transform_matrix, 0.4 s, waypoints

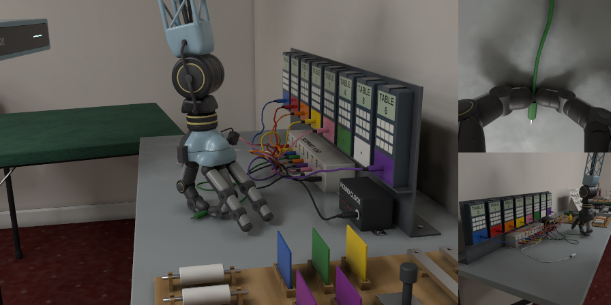R 614 -185 3, 4 -3 -100, 76 -65 5, 2, tips 0 -15 157, 30 125 157, 0 11 160, -30 125 157. Base. Camera 704 -1193 411, -5 96 -27, 100 4 -3
matrix: 0.646 0.763 0.039 0.614 0.764 -0.645 -0.026 -0.185 0.005 0.046 -0.999 0.003; gripper: 0.002; thumb: 0.000 -0.015 0.157; index: 0.030 0.125 0.157; middle: 0.000 0.011 0.160; ring: -0.030 0.125 0.157
base: 0.000 0.000 0.000

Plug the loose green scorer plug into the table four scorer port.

matrix: 0.646 0.762 0.050 0.614 0.764 -0.645 -0.037 -0.185 0.004 0.062 -0.998 0.009; gripper: 0.000; thumb: 0.000 -0.004 0.151; index: 0.030 0.117 0.163; middle: 0.000 -0.008 0.149; ring: -0.030 0.116 0.163
